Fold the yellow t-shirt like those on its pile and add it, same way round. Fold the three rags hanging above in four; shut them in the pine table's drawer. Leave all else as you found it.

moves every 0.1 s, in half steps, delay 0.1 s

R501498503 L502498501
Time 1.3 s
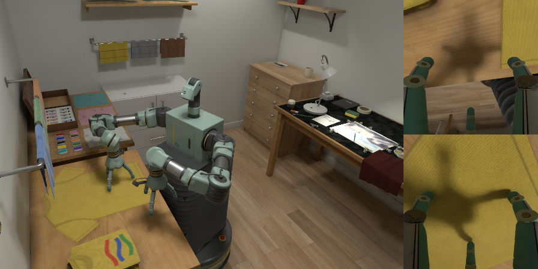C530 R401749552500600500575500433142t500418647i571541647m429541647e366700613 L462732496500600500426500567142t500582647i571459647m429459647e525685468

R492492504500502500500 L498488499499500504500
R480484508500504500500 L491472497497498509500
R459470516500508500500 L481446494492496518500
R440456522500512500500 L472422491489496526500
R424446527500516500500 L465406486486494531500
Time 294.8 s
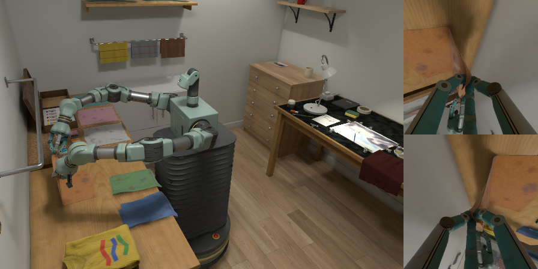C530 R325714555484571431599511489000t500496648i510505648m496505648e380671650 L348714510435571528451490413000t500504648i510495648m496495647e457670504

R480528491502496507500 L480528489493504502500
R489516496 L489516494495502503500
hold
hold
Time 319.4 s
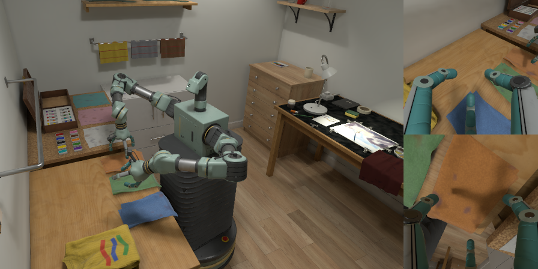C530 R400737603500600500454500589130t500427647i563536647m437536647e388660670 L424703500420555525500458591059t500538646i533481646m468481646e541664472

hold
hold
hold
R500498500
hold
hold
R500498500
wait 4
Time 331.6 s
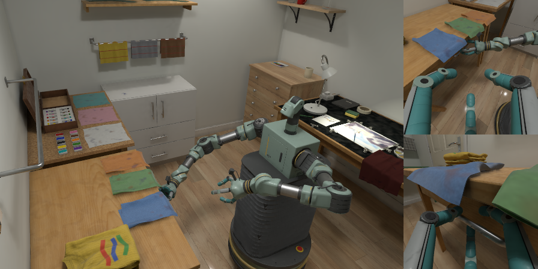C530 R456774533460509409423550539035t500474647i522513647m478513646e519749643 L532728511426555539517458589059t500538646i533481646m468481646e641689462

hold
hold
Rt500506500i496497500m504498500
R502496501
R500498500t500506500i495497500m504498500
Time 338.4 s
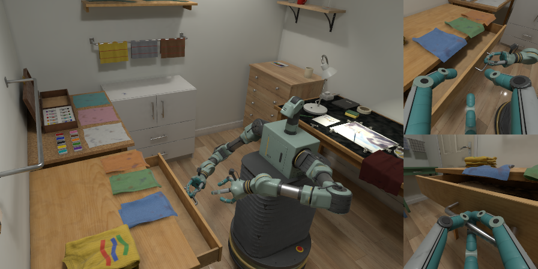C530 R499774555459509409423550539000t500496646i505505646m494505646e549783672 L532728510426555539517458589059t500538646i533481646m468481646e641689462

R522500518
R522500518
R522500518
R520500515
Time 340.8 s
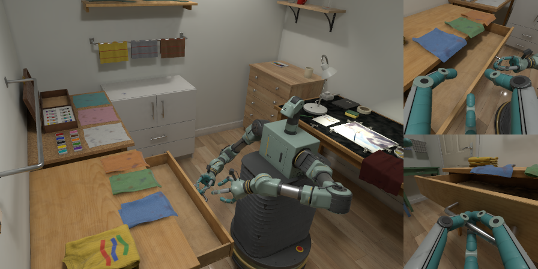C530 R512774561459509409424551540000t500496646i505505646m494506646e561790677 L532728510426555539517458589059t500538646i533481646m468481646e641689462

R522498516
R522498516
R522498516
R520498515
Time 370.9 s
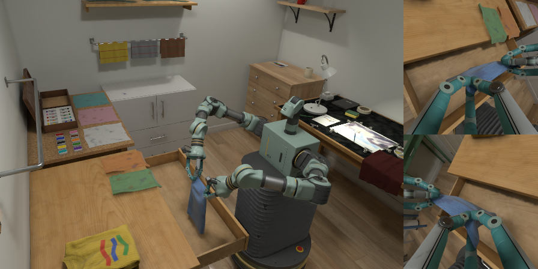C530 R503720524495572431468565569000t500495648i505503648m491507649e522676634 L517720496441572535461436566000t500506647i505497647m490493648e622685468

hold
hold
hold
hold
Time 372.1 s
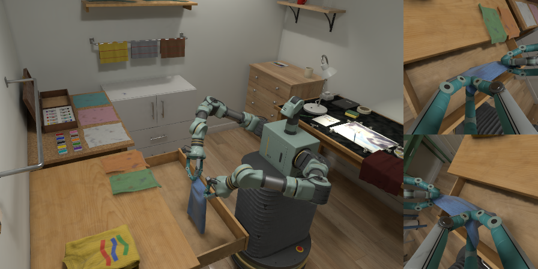C530 R503720524495572431468565569000t500495648i505503648m491507649e522676634 L517720496441572535461436566000t500506647i505497647m490493648e622685468

hold
hold
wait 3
R508500507e503494499 L509500505
R515502511e503492503 L516504509
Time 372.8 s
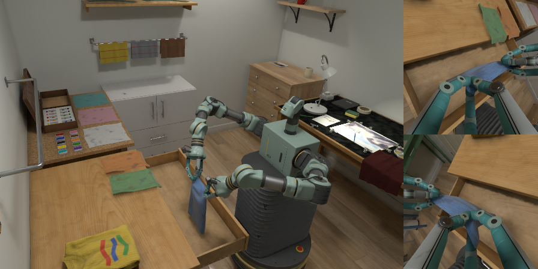C530 R503720524495572431468565569000t500495648i505503648m491507649e522676634 L517720496441572535461436566000t500506647i505497647m490493648e622685468

R522510516e503492509 L527512515
R526518517e498500512 L530520518500502500500
R519530513501500503500 L521530513
R506538506501498503500 L506538506497504501500
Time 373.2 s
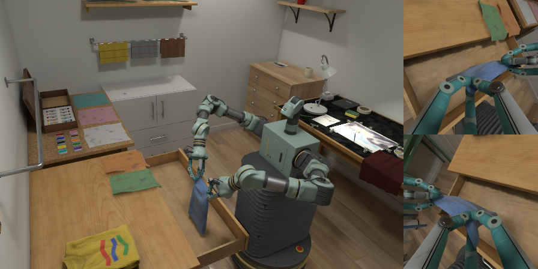C530 R506723526495572431468564569000t500495648i505503648m491507649e522675637 L521723498441572536462436566000t500506647i505497647m490493648e626686467

R492544499501496503500 L492544497
R483546494501496504500 L484544492495506503500
R476544490500494506500 L477542488495506503500
R474540489499492508500 L475538487494508504500
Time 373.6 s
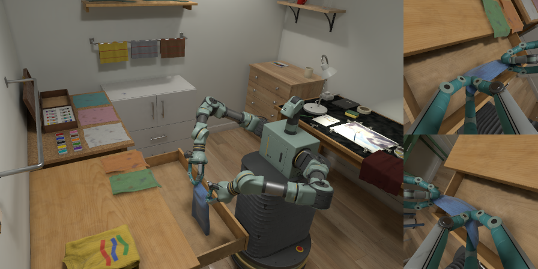C530 R504730525495572431465563569000t500495648i505503648m491507649e521679635 L519730497441572536464437568000t500506647i505497647m490493648e624690466

R472538489501492509500 L471536486492508504500
R470536488502492507500 L469536486492508504500
R467534485502492507500 L467536485492508504500
R467534485500492506500 L468534483494508504500
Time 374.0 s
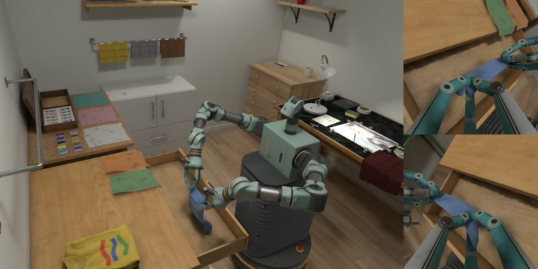C530 R499736523495573431460561568000t500495648i505503648m491507649e519684632 L514736495441573536468438572000t500506647i505497647m490493648e619693467

R467534485499492508500 L468534483494506504500
R466534487499494508500 L468532483494506504500
R466534487499492508500 L470532484492508504500
R466534487501492509500 L470534484492508506500
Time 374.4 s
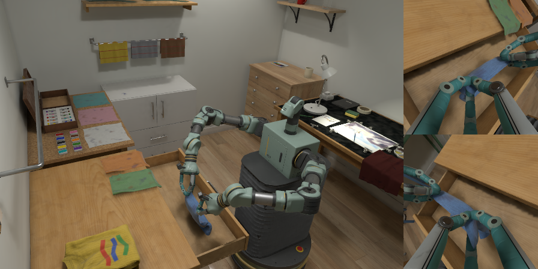C530 R494742520495572431455560566000t500495648i505503648m491507649e518691628 L509742492441572536472440575000t500506647i505497647m490493648e614698468

R466534487501492509500 L470534484490510505500
R469534486501492509500 L468536483490508505500
R468534487501492509500 L468534483491508503500
R468534487501490511500 L470534484491508503500
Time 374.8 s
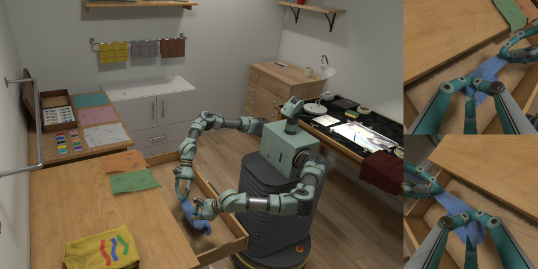C530 R489748517495573432449557564000t500495648i505503648m491507649e517697623 L503748489441573536477443579000t500506647i505497647m490493648e609702470

R466534487501490511500 L470534484491510503500
R468534487501492509500 L470532484492510506500
R472528491501494509500 L475528486492508504500
R477522492502494507500 L481522487
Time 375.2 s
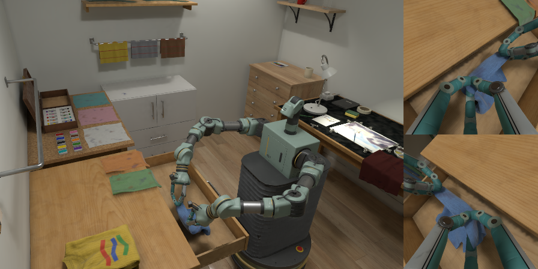C530 R484754514495573432443554562000t500495648i505503648m491507649e518703618 L498754487442573536483446582000t500506647i505497647m490493648e603706472

R486512498 L488512492495502503500
L495504496
hold
hold
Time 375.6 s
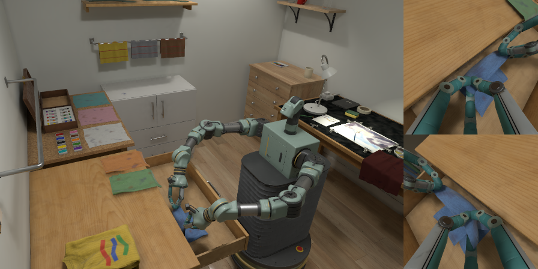C530 R482756513495573432441553561000t500495648i506503648m491507649e518705616 L496756486441573535484447583000t500506647i504497647m490493648e602708473

hold
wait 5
R504502508499500502500 L506500502498502499500
R508508509499498504500 L511508504497504501500
R515518513500494506500 L516518508495506503500
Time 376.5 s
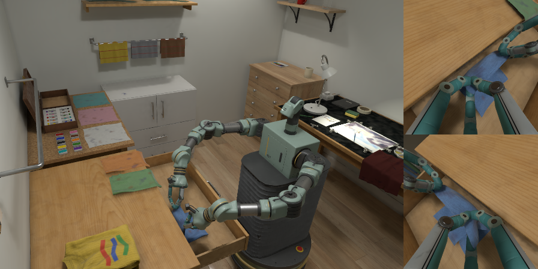C530 R482756514495573432441552561000t500495648i506503648m491507649e518705617 L497756486441573535484447584000t500506647i505497647m490493648e602708473

R518526514499492508500 L522526509492508504500
R524530516501490509500 L526530511490510505500
R526532517501490511500 L528530511490510505500
R525532519501488511500 L530530512490512505500
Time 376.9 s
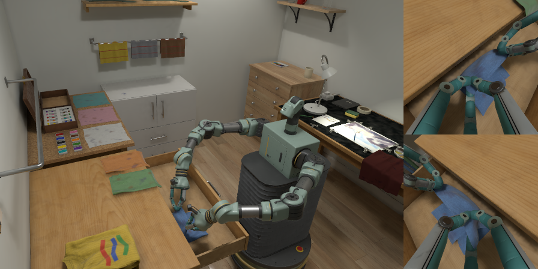C530 R486761515495573432435550558000t500495648i506503648m491507649e517706620 L500761488441573535490451586000t500506647i504497647m490493648e605710471

R525532519501488511500 L530530512490512505500
R525530519501488511500 L530532512490512505500
R525530519500488513500 L530532512489512507500
R527530521502486513500 L532530513489514507500
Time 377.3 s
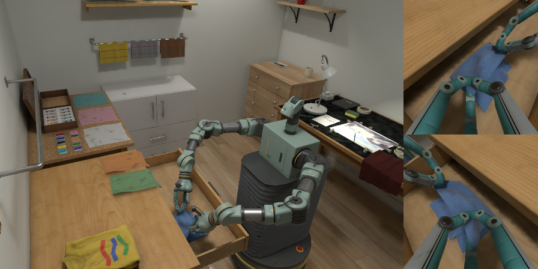C530 R489766517495573432430546554000t500495648i506503648m491507649e516708623 L503766489442573535496454589000t500506647i504497647m490493648e609713469

R529530522502486513500 L534528513487514506500e518508491
R530526523502486513500 L535526516487514506500
R532524523502486513500 L537522516487514506500
R534520526500488513500 L539518517490512505500
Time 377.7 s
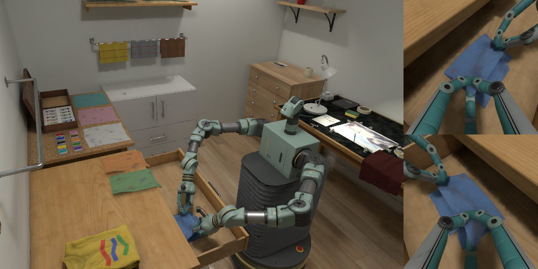C530 R494771519495573432423540549000t500495648i506503648m491507649e515708626 L508771492441573535504460591000t500506648i504497647m490493648e613714467

R536516525501490511500e498488514 L539516515490512505500
R532510523501490509500e499484510 L535510514492510504500
R525504519502492507500e499488508 L530506512492508504500
R516502516e500492506 L521502507
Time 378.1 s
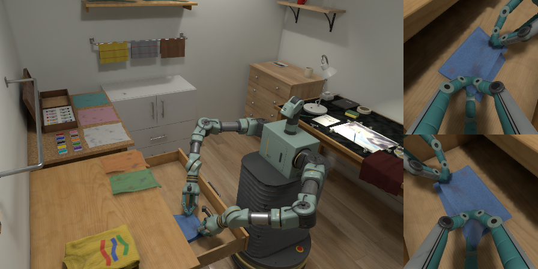C530 R499774522495573432418536544000t500495648i506503648m491507649e515706628 L513774495441573535511464593000t500506648i504497647m490493648e616714465

Re499500502
hold
hold
hold
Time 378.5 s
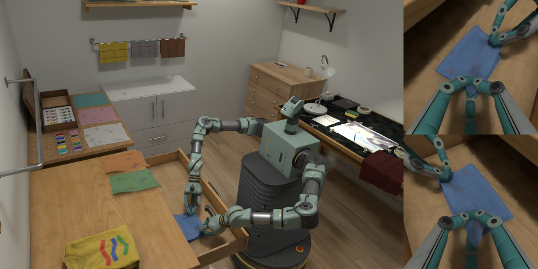C530 R501775523495573432417535543000t500495648i506503648m491507649e515705628 L515775496441573535513466593000t500506648i504497647m490493648e617714465

R500494506t500525483i469483473m531480473 L503494497t500475483i473516475m530518475
R500492506t500509492i485492487m516489487 L503492497t500490492i488507489m516510488
R498490506t500491498i505504497m498500496 L503490497t500509499i507496498m499500497
R498490506t500488498i512509499m491505498 Lt500513499i514492500m492496499
R500490506t500485500i514511501m490506500 L504488499t500514500i515490502m492494500
R505488504m491505501 L503488503m493495501
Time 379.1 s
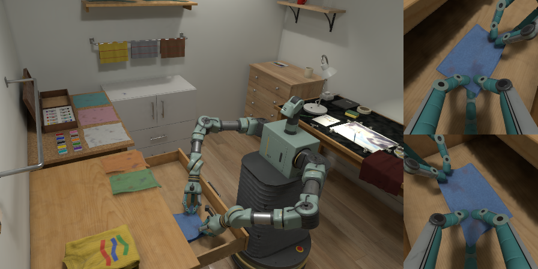C530 R500774523495573432417534543019t500482646i515509646m485509646e515704628 L515774495441573535513466593020t500519646i515492646m484491646e618713465

R507490504t500496501i504502501m496502501 L504488506t500503500i504497501m497498501
R507492504m499500500 L506492506t500499500
R510494508t500502500i499499500m501500500 L511494506i499500500
R513496513t500501500 L513496504
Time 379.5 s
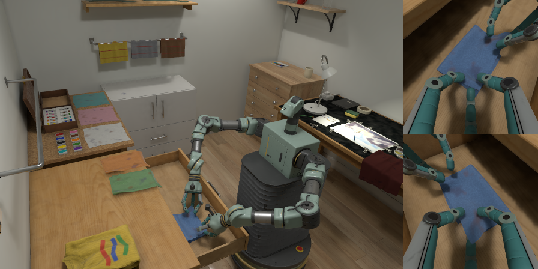C530 R501773524495573432417534543027t500478647i519511647m481511647e515703629 L516773495441573535513466593027t500521646i519489647m481489647e619712464

R516498516 L519496506
R519498519 L525498508m501500500
R525498521 L528498509
R526498523 L531498508
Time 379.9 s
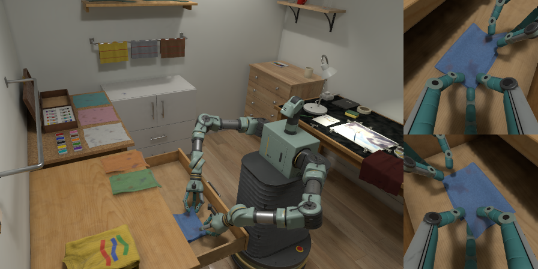C530 R503773526495573432417534543026t500479647i519510647m482511647e515701631 L519773496441573535513466593027t500521646i518489647m482489647e621712463

R525496525 L533494509
R523492526 L534492507
R521482526 L532482504
R517472525 L528472503
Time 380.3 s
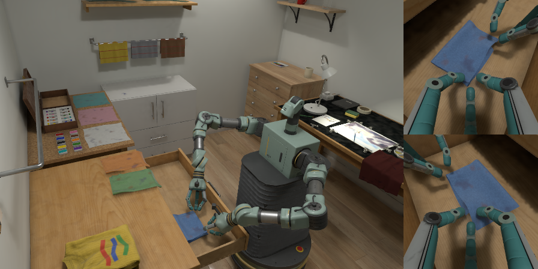C530 R507772530495573432417534543026t500479647i519510647m482511647e515699634 L524772497441573535513466593026t500521646i518489647m482489647e626711462

R514456521 L523454501
R509440518 L517440499
R504426512 L509424497
R499418508 L503416497
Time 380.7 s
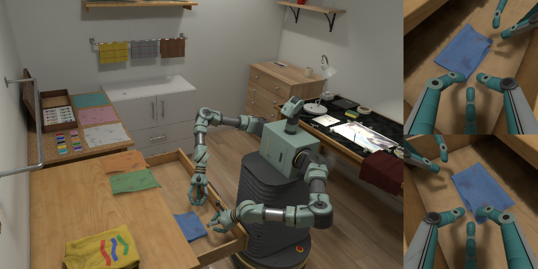C530 R508764532495573432417534543026t500479647i519510647m482511647e515694638 L527764496441573535513466593026t500521646i518489647m482489647e630707461

R495412503 L497410495
R492412499 L493410496
R492420497 L491420497
R494436498 L492436499
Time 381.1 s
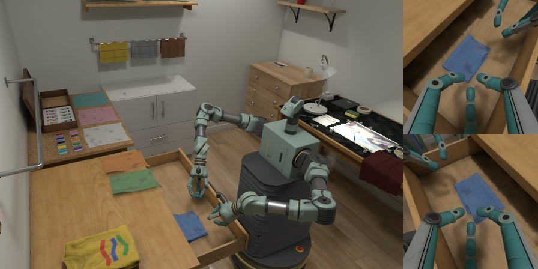C530 R507751532495573432417534543026t500479647i519510647m482511647e517688640 L526751495441573535513466593026t500521646i518489647m482489647e630702462

R496458499 L494458500
L497476501
hold
hold
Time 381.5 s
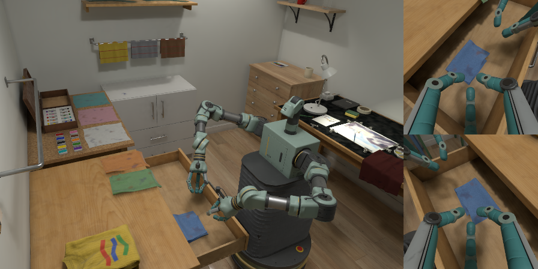C530 R506746532495573432417534543026t500479647i519510647m482511647e517686640 L525746495441573535513466593026t500521646i518489647m482489647e630700462

hold
R503496503
B500499500
B500492500
R501498503 B500479501
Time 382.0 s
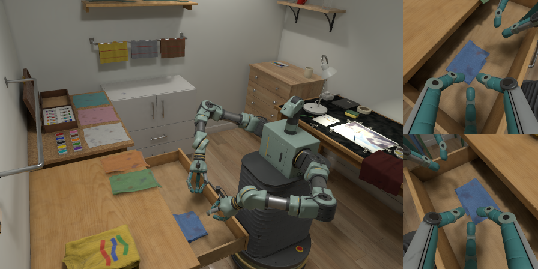C530 R506746532495573432417534543026t500479647i519510647m482511647e517686641 L525746495441573535513466593026t500521646i518489647m482489647e629700463

B500464502
B500451503
B500442503
B500438503
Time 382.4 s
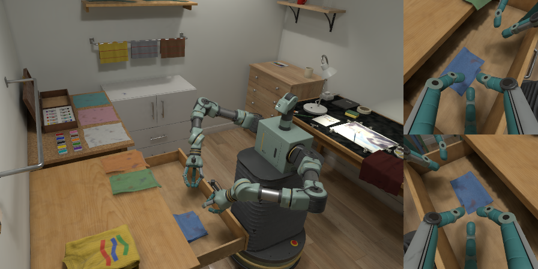C530 R498746549495573432416534543026t500479647i519510647m482511647e508686658 L517746512441573534512466593026t500521646i518489647m482489647e621699480

B500439503
B501444503
B501452503
B500464502
